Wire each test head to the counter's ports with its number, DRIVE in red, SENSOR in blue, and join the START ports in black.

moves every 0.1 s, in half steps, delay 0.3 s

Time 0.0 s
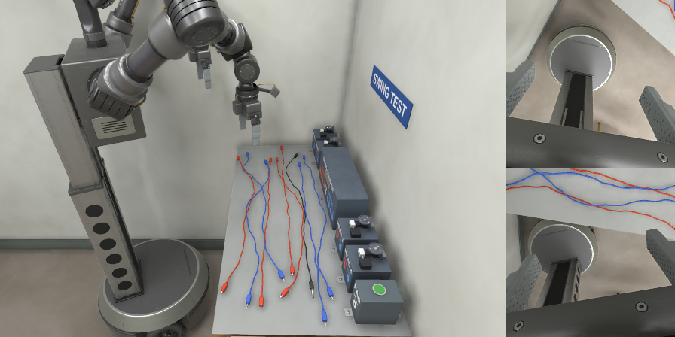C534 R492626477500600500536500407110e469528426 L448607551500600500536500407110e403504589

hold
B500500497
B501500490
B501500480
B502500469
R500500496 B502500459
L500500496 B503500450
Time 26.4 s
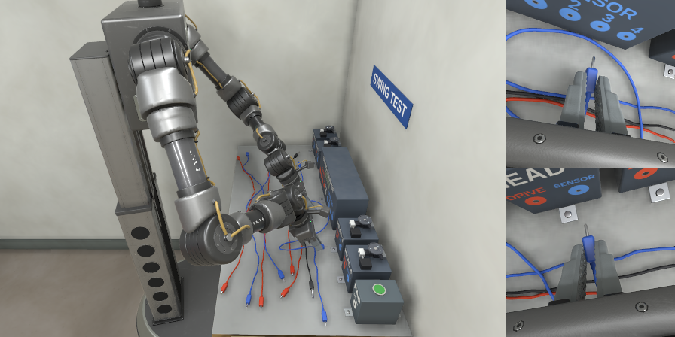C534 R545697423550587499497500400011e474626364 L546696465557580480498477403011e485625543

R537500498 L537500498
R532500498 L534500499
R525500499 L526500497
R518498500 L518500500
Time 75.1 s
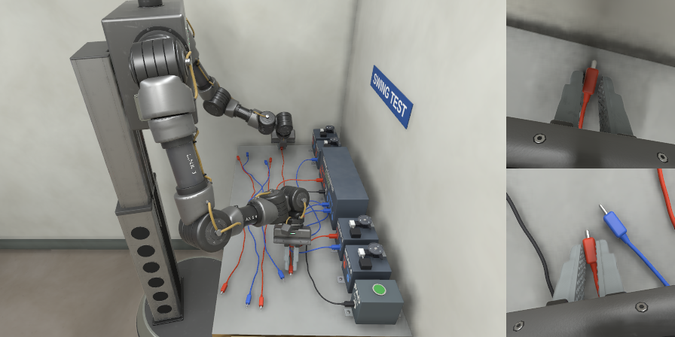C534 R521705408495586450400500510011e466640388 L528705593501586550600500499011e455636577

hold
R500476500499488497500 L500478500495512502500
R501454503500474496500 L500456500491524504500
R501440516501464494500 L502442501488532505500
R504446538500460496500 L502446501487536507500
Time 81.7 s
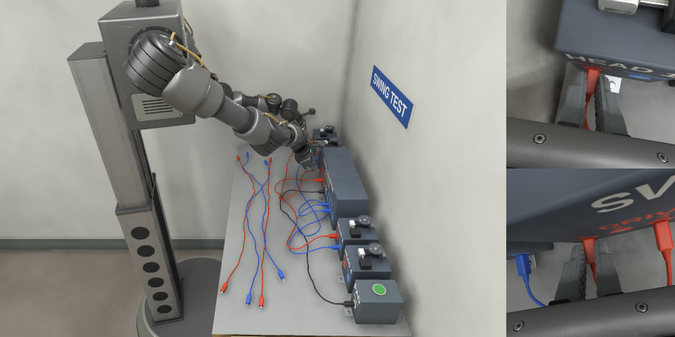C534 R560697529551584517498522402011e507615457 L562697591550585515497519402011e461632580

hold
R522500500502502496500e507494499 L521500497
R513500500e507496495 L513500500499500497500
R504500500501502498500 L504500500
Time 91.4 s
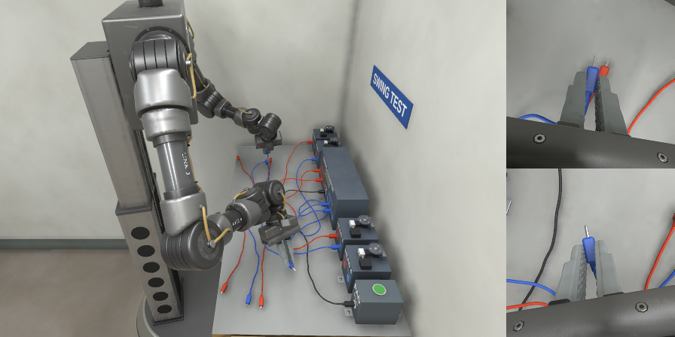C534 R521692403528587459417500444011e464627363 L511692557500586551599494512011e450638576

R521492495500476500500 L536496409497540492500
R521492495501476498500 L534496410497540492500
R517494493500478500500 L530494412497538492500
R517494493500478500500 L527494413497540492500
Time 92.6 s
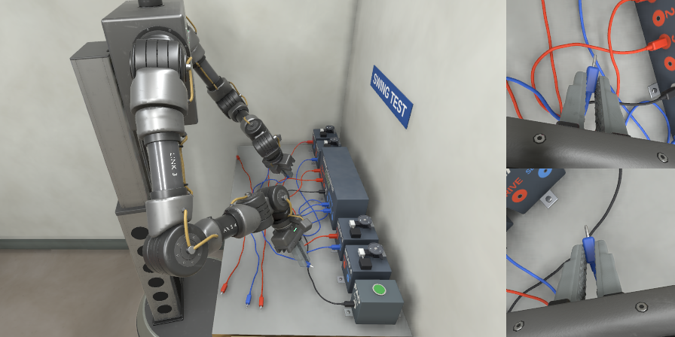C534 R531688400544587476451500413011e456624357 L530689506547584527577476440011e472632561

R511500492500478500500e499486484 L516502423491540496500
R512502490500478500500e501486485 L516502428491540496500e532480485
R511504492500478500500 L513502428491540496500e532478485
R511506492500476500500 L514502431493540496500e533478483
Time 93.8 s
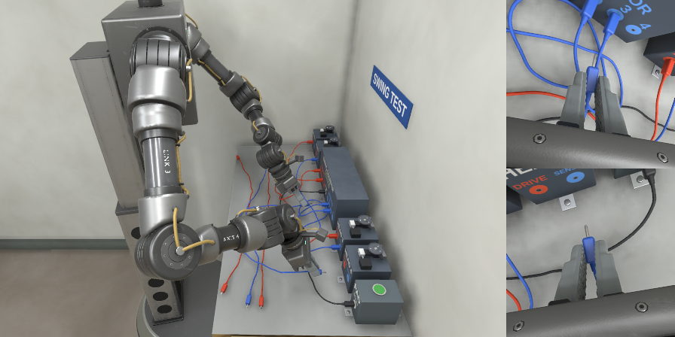C534 R539693394550587497494500400011e457618350 L539692464554580472511461409011e488621549

R518512500 L529522487
R506506501500500500500 L513510497
hold
L499498502
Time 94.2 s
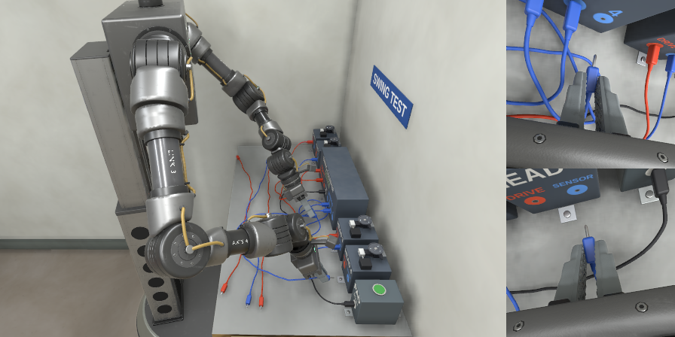C534 R545697394550587499497500400011e460620353 L546697457549579462498458409011e491619541

hold
R507500499 L507500499
R520498501 L519500498
R531498500 L530500499
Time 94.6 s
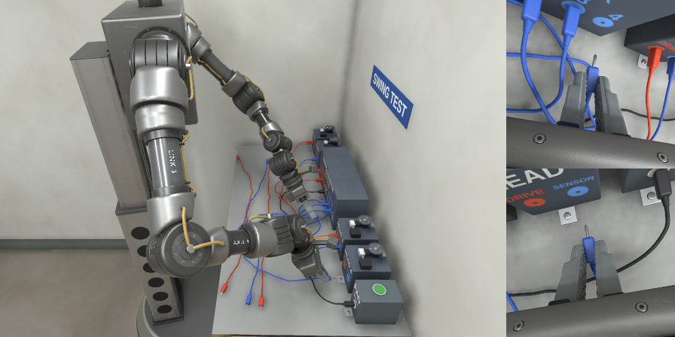C534 R545697394550587499497500400011e460620353 L546697457549578462498458409011e491619541

R536498500 L533500501
R531498500 L531498500
R524498501 L525498499
R518500500 L518500500
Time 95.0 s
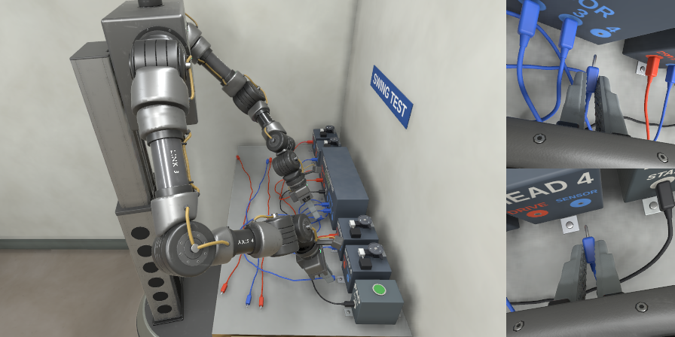C534 R549697394550587499497500400011e463621355 L551697457549579462498458409011e492618538

R513500500 L513500500
R512500499 L512500499
R512498499 L512498499
R510500498 L511500501
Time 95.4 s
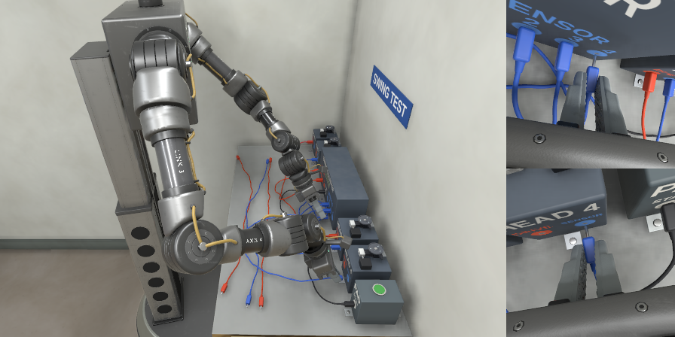C534 R554697394550587499497500400011e466622356 L555697457549579462498458409011e492617536

hold
R504500500
hold
hold
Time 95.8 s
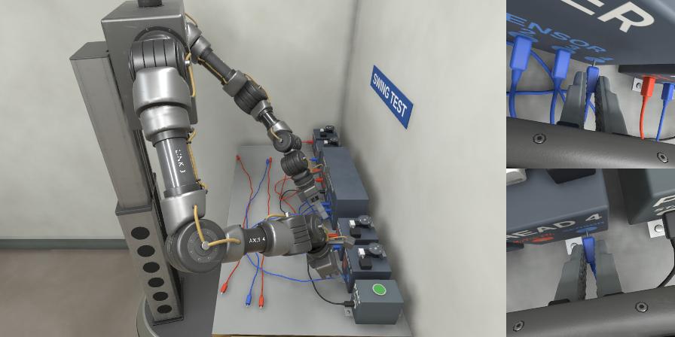C534 R555697394550587499497500400011e467622357 L556697457549579462498458409011e493616534

R510500498499498497500 L509500500
R517500497 L518500500501498498500
R523500498500500496500 L523500498500498496500
R525500499 L525500499
R525500499 L523500498
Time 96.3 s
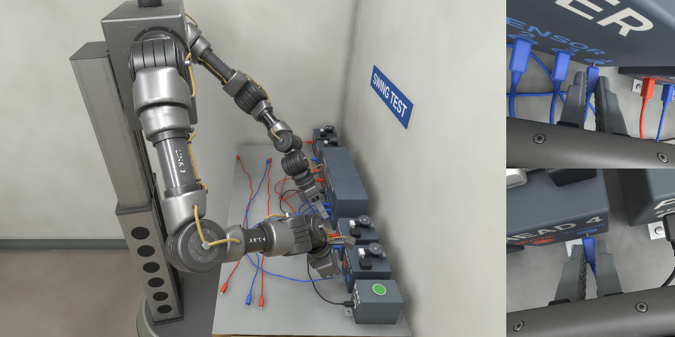C534 R556697394550586499498500400011e468622357 L557697457549579462498458409011e493616533

R525500499 L525498499
R528500498 L528498498
R529500496 L530498497
hold
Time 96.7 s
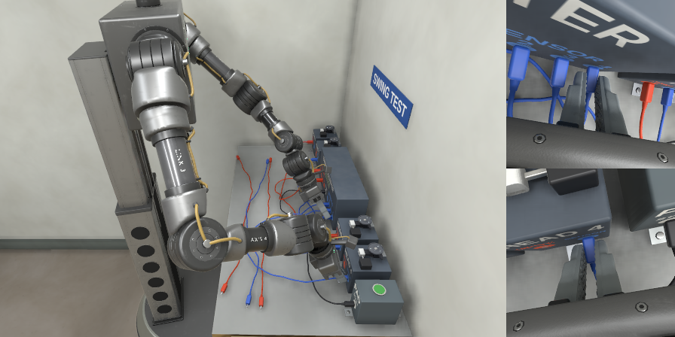C534 R557697394550586499497500400011e469622358 L558697457549579462497458409011e493615531

hold
hold
R521500497 L521498497
R512500499501500498500 L512498499499498497500
R503500499 L503498499498498499500e504498511
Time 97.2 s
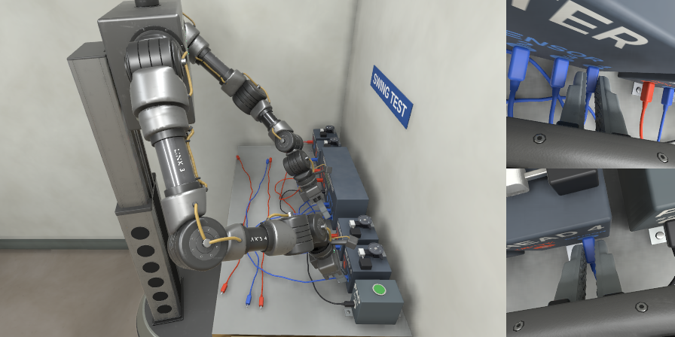C534 R557697394550587499497500400011e469623358 L558697457548579462497458409011e493615531

R496500500500500500500 L496498500
R496500500 L496498500
L495498502500500500500
hold
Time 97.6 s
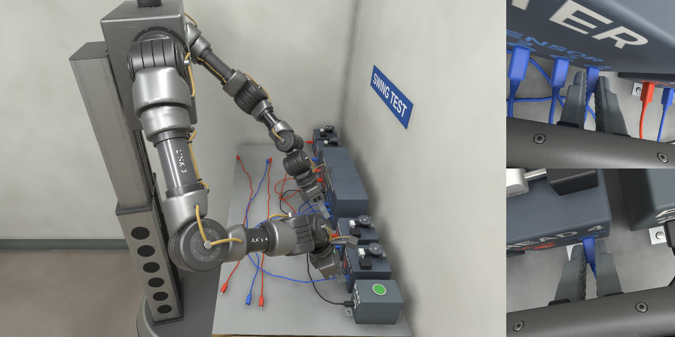C534 R557697394550587499497500400011e468622358 L558697457548579462497458409011e494615533

hold
hold
L497498501
hold
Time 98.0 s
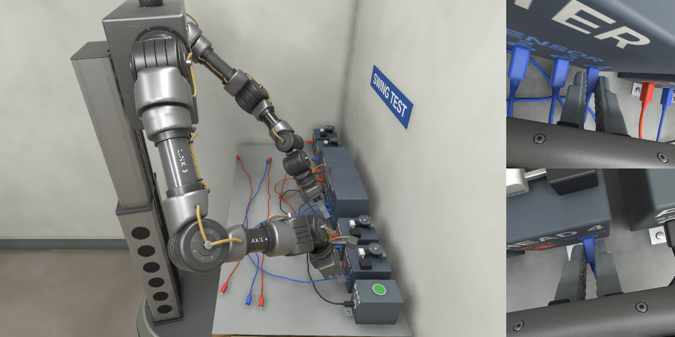C534 R557697394550586499497500400011e468622357 L558697457549579462498458409011e494615533

hold
hold
L498498499
hold
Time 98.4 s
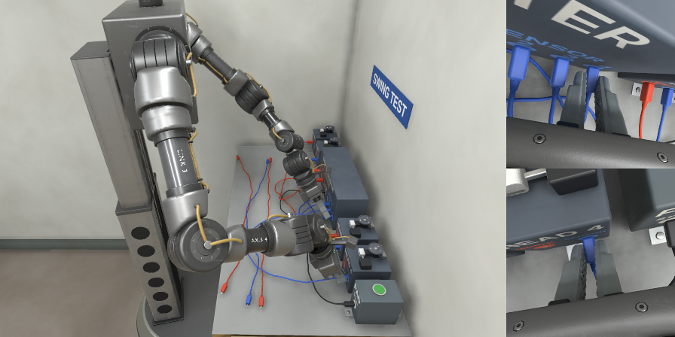C534 R557697394550586499498500400011e468622357 L558697457549579462498458409011e493615533

hold
hold
R496500500499500502511 L498498499500500500511
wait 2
R496498500
R494492499 L496494503
R479472501 L478472505
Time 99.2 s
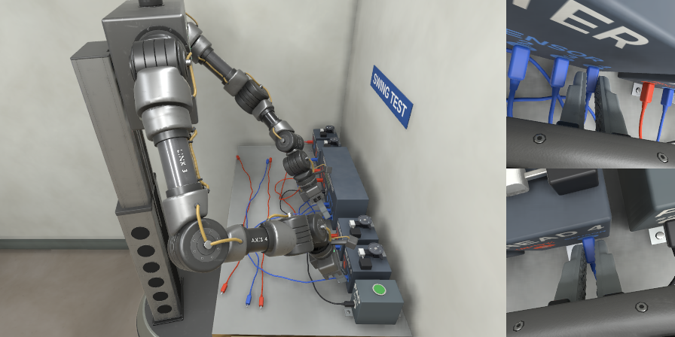C534 R556697394550587499498500400021e468622358 L558697456548579462498458409020e494615532

R463450502500504500500 L460452509501496498500
R448446501500516500500 L450448529504484496500
R442458500501530498504 L450460547506472492497e488518561
R445478497500538500500 L459478560509464491500e483518547
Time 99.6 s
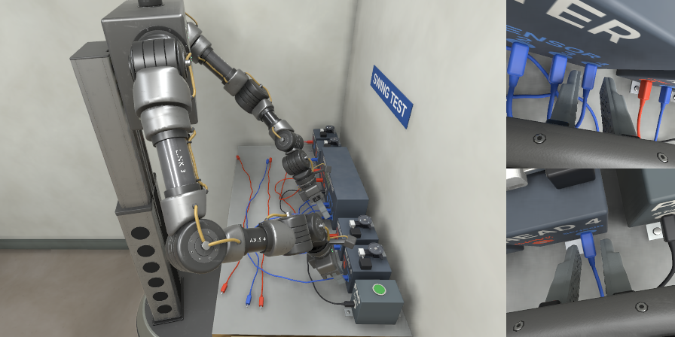C534 R554694394550587498497500400022e465620355 L555694456548579462498458409022e494615538

R454490497500540500500 L467490562511462492500e484516532
R462500497500540500500 L473500563513460493500
R462504499500540500500 L475504564513460493500
R461506498500540500500 L473504567513460493500
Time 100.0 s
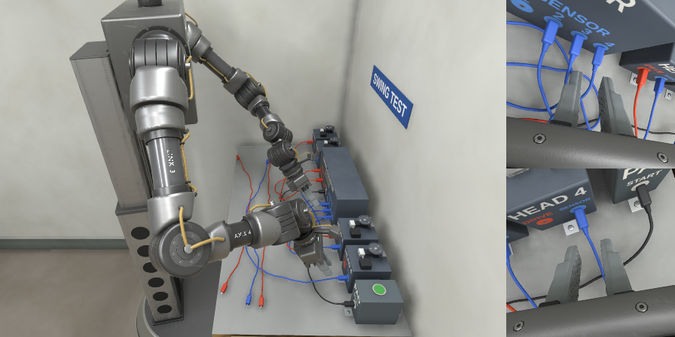C534 R543687393549587489479500402026e458621354 L546687465558578476512462408019e491618548

R459506497500540500500 L472504569513462495500
R460506496500540500500 L471504573513460497500
R461506498500540500500 L472506575513460500500
R459506497500540500500 L471506577513460502500
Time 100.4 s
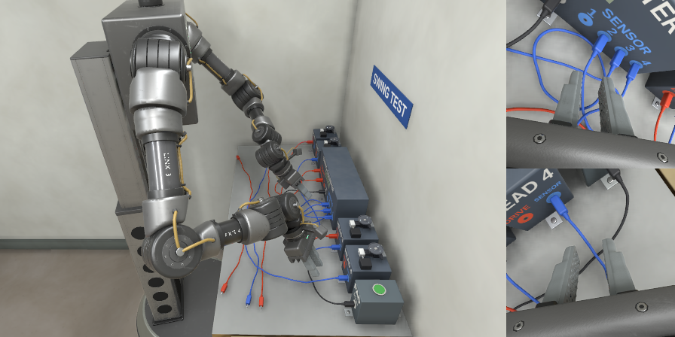C534 R536688393544587477454500411026e454624357 L541687478565576498534468412019e488622551

R459506497500540500500 L468506578512462504500
R457506497500540500500 L466504581511460505500
R456506498499540502500 L467504584510460507500
R456504498499540502500 L466506586507460508500
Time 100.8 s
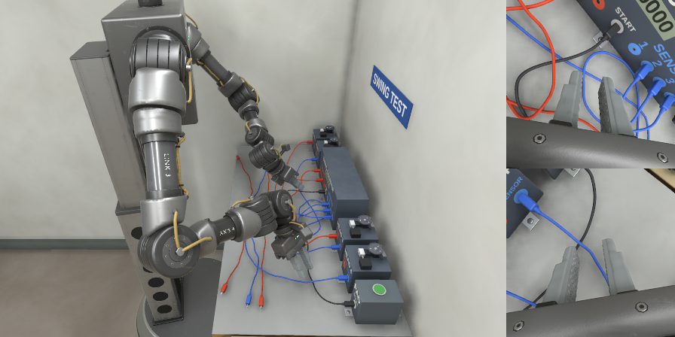C534 R528689392537587466432501427026e453625358 L535688492562576521557475421019e483625554

R456506498500540500500e488514516 L466506586506462510500
R453508497498540499500e487512513 L464508591505460512500
R453508497498538499500e484512514 L463508593503462513500
R451508496500540500500e481510515 L459510596500462513500
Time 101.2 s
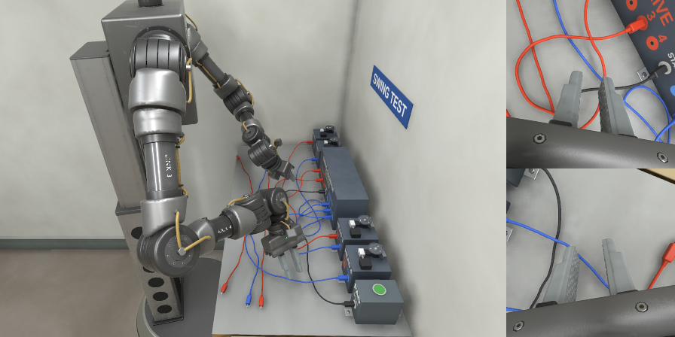C534 R520690391526587458415500448026e452627361 L529689508550577539576482438019e477629559

R448508497500540500500 L459510600496462513500
R445510497499540502500 L457512604491462513500
R441510497499538502500 L456516607488464514500
R439512497500540500500 L456516606486468515500
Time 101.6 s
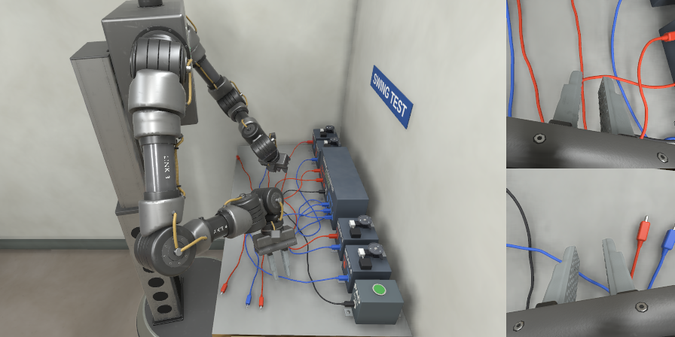C534 R511691390515587452404501472026e448629363 L521691526532580551591490459019e467633567

R435512497500540500500 L459516600482472513500e410522538
R433514496500538500500 L466514586484476510500e419518524
R440512495500534500500 L474512565488482505500
R462508497 L487504536494488504500
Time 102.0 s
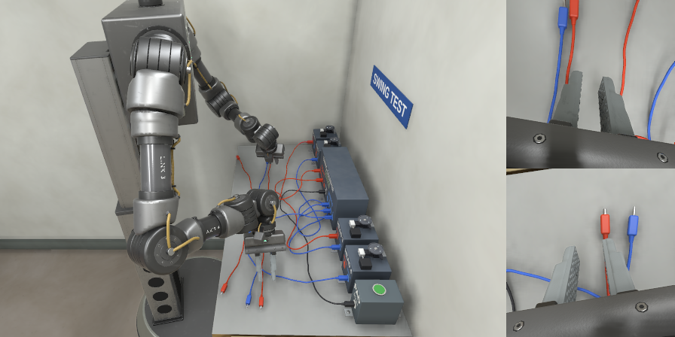C534 R500694390501587450400500497026e443630365 L513693545512587548598497481019e452637576

R486504497500510500500
R500502500
hold
L500500500
